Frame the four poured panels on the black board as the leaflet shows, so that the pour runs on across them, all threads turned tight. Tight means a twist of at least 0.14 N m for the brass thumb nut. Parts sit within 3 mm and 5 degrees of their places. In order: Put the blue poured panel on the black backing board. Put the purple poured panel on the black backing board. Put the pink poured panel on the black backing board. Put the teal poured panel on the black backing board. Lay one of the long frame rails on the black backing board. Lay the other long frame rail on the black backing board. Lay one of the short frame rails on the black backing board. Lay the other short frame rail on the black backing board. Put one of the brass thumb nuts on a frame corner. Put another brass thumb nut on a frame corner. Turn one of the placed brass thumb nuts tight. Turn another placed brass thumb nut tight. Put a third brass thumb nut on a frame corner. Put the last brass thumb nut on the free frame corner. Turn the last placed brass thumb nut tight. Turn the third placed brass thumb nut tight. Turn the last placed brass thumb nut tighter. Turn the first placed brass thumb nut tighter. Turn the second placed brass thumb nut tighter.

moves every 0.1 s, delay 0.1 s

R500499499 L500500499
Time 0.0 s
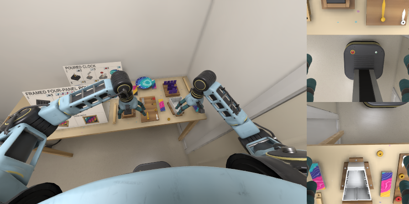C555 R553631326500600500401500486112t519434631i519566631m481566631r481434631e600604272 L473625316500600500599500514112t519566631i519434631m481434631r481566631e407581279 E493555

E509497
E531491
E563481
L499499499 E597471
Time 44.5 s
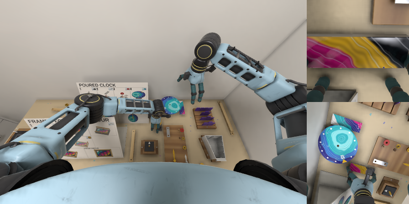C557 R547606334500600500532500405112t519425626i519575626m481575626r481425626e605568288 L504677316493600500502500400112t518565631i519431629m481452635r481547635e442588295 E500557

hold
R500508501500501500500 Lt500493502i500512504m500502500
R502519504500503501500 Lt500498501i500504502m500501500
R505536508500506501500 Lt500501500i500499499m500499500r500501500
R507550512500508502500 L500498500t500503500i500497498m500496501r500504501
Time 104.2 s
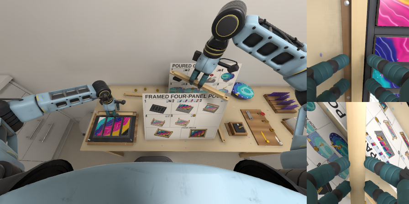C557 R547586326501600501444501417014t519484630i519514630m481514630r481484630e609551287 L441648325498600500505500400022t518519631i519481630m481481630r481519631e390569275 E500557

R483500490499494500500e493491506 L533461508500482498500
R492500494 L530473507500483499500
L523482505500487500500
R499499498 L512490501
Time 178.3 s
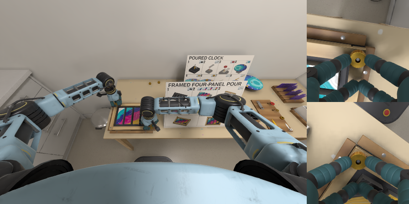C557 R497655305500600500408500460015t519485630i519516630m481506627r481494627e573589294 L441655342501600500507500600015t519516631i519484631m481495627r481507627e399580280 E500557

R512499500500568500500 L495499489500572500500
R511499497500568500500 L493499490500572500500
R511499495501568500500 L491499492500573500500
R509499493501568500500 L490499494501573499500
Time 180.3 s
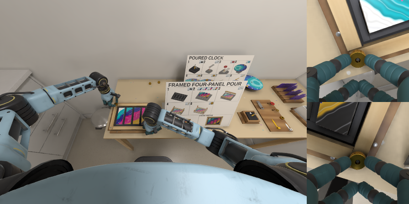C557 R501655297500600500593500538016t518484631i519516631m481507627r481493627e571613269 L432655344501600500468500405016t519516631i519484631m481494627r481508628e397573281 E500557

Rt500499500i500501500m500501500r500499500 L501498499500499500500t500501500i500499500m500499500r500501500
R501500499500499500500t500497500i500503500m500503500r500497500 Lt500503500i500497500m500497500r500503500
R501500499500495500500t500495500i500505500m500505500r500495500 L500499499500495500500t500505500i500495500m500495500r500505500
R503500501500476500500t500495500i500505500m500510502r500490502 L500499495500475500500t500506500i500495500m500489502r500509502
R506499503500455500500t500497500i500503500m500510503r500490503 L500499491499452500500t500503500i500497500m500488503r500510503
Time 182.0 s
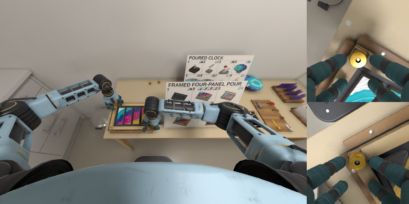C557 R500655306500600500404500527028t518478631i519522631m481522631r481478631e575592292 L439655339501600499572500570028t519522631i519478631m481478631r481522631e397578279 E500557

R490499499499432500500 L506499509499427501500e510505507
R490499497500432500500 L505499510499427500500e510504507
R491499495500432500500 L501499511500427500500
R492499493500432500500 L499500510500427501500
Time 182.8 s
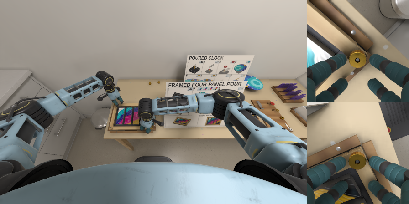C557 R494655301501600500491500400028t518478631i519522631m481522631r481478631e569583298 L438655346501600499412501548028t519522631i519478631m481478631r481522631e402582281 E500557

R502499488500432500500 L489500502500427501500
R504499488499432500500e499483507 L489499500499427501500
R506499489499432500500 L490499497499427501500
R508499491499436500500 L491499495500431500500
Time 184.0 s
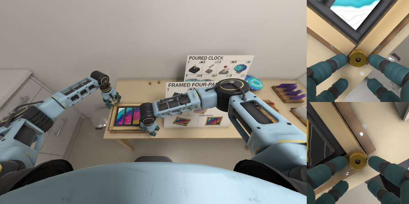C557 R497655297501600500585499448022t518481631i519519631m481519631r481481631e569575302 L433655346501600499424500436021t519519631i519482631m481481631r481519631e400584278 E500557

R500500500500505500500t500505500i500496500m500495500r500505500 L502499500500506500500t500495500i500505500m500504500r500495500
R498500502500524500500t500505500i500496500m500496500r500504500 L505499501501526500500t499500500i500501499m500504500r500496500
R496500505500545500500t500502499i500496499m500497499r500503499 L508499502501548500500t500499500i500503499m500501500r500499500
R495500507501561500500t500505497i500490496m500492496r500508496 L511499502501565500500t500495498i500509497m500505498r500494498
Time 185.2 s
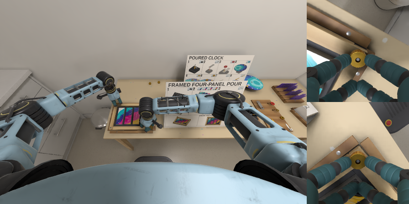C557 R496655305501600500419500442015t519485631i519516631m481506628r481494628e571586297 L441655343500600500484500599015t519516631i519484631m481493627r481505627e400581281 E500557

R511499503500568500500 L500499488500573500500e493490498
R512500501500568500500 L497499488500573500500
R511500499501568500500 L495499489500573500500
R511499497501568500500 L493499491500573499500
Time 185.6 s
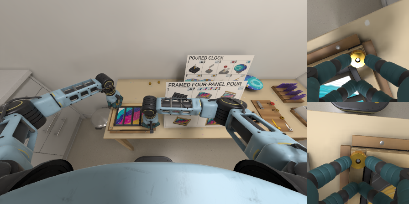C557 R500655306501600500401501510015t519485631i519516631m481506628r481494628e574591293 L440655340500600499558500582015t519516631i519484631m481493627r481505627e397578280 E500557

R510499495501568500500 L492499492501573499500
R509499493500568500500 L490499495501573499500
R508500492500568500500e506516485 L489499497501573500500
R506500490501568500500 L489499500500573500500
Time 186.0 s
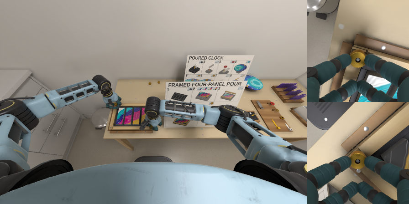C557 R503655304500600500440501580015t519484631i519516631m481506628r481494628e577598287 L436655338501600500600499508015t519516631i519484631m481493627r481505627e395575278 E500557

R504499489501568500500 L490499502501573500500
R502499489501568500500 L491499505501573500500
R500499489500568500500 L492499506501573500500
R497500489500568500500 L494499508500573500500
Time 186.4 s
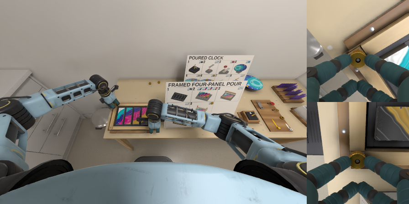C557 R504655301500600500517500599015t519484631i519516631m481506628r481494628e577605280 L433655339501600500570499428015t519516631i519484631m481493627r481505627e394574278 E500557

R495500490500568500500e489519478 L496499510500573500500
R493499491501568500500e486518478 L498499511500573500500
R492499493501564500500e484517479 L500499510501569499500
R494499495501545500500 L501499507501548500500
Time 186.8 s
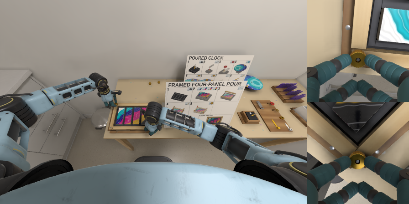C557 R502655298500600499583500556015t519484631i519516631m481506628r481494628e573611272 L432655343501600499490499401015t519516631i519485631m481493627r481505627e396573281 E500557

L501499503501525500500
hold
hold
R500499499500500500500
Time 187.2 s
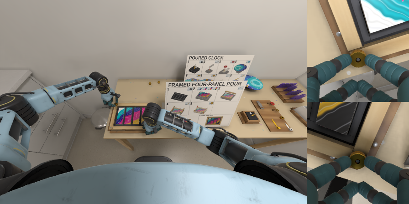C557 R501655297500600500593500538016t519484631i519516631m481506628r481494628e571613270 L432655344501600500468500405016t519516631i519484631m481493628r481505627e396573281 E500557

Rt500508497i501489496m500495498r500505498 Lt500491497i500514495m500505498r500495498
Rt500503499i500496498m500498499r500502499 Lt500497499i500505498m500502499r500498499
Rt500499500i500501500m500501500r500499500 L500498499500499500500t500501500i500499500m500499500r500501500
R501500499500499500500t500496500i500503500m500503500r500497500 Lt500503500i500497500m500497500r500503500
R501500500500495500500t500495500i500504500m500505500r500495500 L500499498500495500500t500505500i500495500m500495500r500505500
R504500501500476500500t500494500i500505500m500510502r500490502 L500499495499475500500t500506500i500494500m500491502r500511502
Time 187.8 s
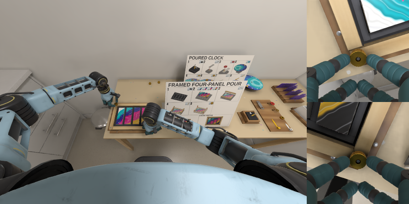C557 R501655297500600500592500539022t519481631i519519631m481509628r481491628e571613270 L432655344501600500470500405022t519519631i519481631m481490628r481508628e396573281 E500557

R506499503500455500500t500497500i500503500m500511502r500489502 L500500491499451500500t500503500i500496500m500490503r500512503
R508499506500439500500m500509502r500491502 L502499488499435500500m500492503r500510503
R508499508500434501500m500506502r500494502e515478526 L504499488500429501500m500494502e495500495
R506500509500432501500 L506499489500427501500r500504501e497500496
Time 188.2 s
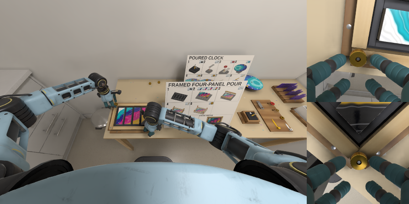C557 R503655299501600500552499586028t519478631i519522631m481520630r481480630e575608277 L432655341501600499535499407029t519523631i519477631m481480631r481520631e395573279 E500557

R504500510499432500500m500502501r500498501 L508499490500427501500
R502500510499432500500 L510499492500427500500
R500499510499432500500m500501500r500499500 L511499493499427500500m500499500
R497499509499432500500 L512499496499427500500
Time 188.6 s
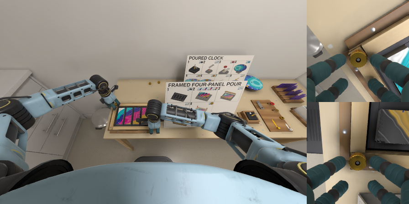C557 R503655302501600500472500596028t519478631i519522631m481521631r481479631e578600285 L435655338501600500595499468029t519523631i519477631m481479631r481522631e394575278 E500557

R495499508499432500500 L512499498499427500500
R493499507499432500500 L512499502500427500500
R492499505500432501500 L511499503500427501500
R491499503500432501500e492481516 L510499506500427501500
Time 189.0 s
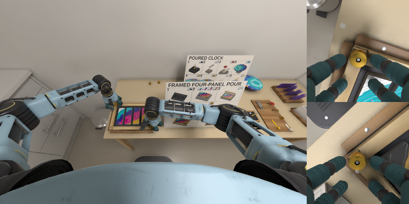C557 R501655305501600500411501545028t519478631i519522631m481522631r481478631e575594290 L438655338501600499585499553029t519523631i519477631m481478631r481522631e396577279 E500557

R491499501500433501500e491481516 L508499508500427501500
R490499499500433500500 L506500509500427500500e509505507
R490499497499432500500 L504499510500427500500
R491499495499432500500 L501499511500427500500
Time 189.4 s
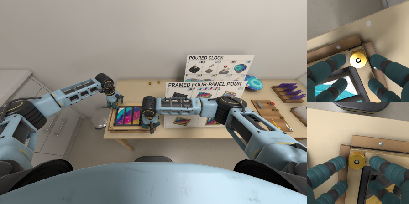C557 R497655305500600500406500466028t519478631i519522631m481522631r481478631e572588295 L440655342501600500513500599029t519523631i519477631m481478631r481522631e399579280 E500557

R492500493500432500500 L500499510499427500500
R494500491500432500500 L497499509499427500500
R496499490500432500500 L494499508499428501500
R497499489500432500500 L492499507500428501500
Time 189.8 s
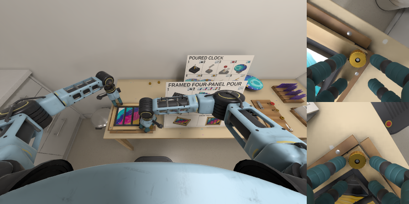C557 R495655303500600500462500408028t519478631i519522631m481522631r481478631e569583298 L439655345501600499432501573029t519523631i519477631m481478631r481522631e401581281 E500557

R500499488500432500500 L491499505500427501500
R502499488500432500500 L490500502500427501500
R504499488499432500500 L489499500500427501500
R506499490499432500500e499482507 L489499497500427500500
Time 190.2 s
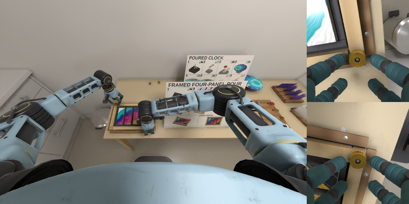C557 R495655299500600500542500409028t519478631i519522631m481522631r481478631e568579300 L436655347500600500400500494029t519523631i519477631m481478631r481522631e401583280 E500557

R507500491500436500500 L490499495500431500500
R506500494500455500500 L494499496500452500500
R504500496500477500500 L498499497500475500500
hold
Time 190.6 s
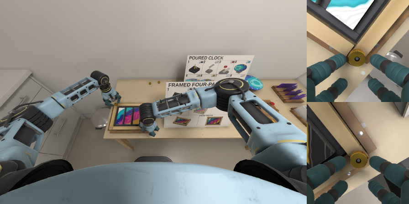C557 R497655297500600500585500448028t519478631i519522631m481522631r481478631e568574302 L433655346501600500423500436029t519523631i519477631m481478631r481522631e400584278 E500557

hold
hold
Rt500505500i500495500m500495500r500505500 L501500499500501500500t500495500i500506500m500505500r500495500
R500499499500501500500t500509500
Rt500504500i500495500m500495500r500505500 L501499499500501500500t500495500i500506500m500505500r500495500
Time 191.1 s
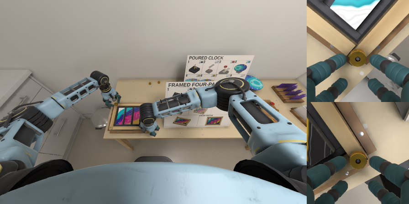C557 R497655297500600500586500449023t519480631i519520631m481520631r481480631e568574302 L433655346501600500424500435024t519520631i519480632m481480631r481520631e400584278 E500557

R500499500500505500500t500504500i500495500m500495500r500505500 L502499500500505500500t500495500i500506500m500505500r500495500
R498500502500524500500t500501500i500498500m500499500r500501500 L505499501500526500500t500499500i500502499m500501500r500499500
R496500505500545500500t500505499i500492498m500494498r500506498 L508499503500549500500t500496499i500508497m500506498r500494498
R495500508500560500500t500509496i500486494m500489495r500511495 L511499502501565500500t500492496i500514494m500511495r500489495
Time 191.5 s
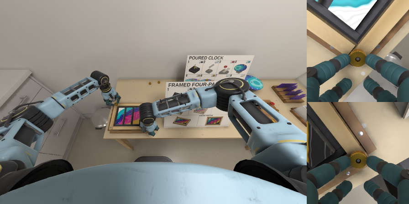C557 R496655298501600500571499430018t519484631i519518632m481515631r481485631e568576301 L434655346501600499410501457018t519517631i519483632m481485631r481515631e401584279 E500557

R496500509501566500500t500511496i500483493m500486494r500514494 L512499501501571500500t500490496i500517493m500515494r500486494
R498499510501568500500 L512498498501572500500m500511495
R500499510501568500500t500510497i500482493 L512498496501573500500t500490496i500518493m500507497r500493497
R503499510501568500500t500511496 L511498493501573500500
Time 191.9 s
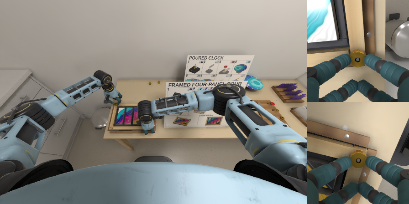C557 R494655301501600500509500400016t518485630i519517631m481506627r481494627e568581299 L438655347501600500405501530015t519515630i519484631m481494627r481506627e402582281 E500557

R505499509501568500500e506511494 L509498491500573500500e498492503
R507500508501568500500e507511494 L507498490500573500500e497491502
R509500506500568500500e508512493 L505498488500573500500
R510500504500568500500e510513491 L502498488501573500500
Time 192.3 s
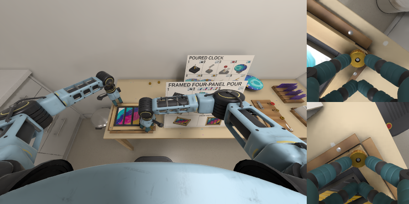C557 R496655304501600500433500426015t518485631i519517631m481506627r481494627e570585297 L441655344501600499463501593015t519515630i519484631m481494627r481506627e400580281 E500557

R511499502500568500500 L500498487501573500500
R511499501501568500500 L497498488501573500500
R511500499501568500500 L495499489500573500500
R511500496501568500500 L492499491500573500500
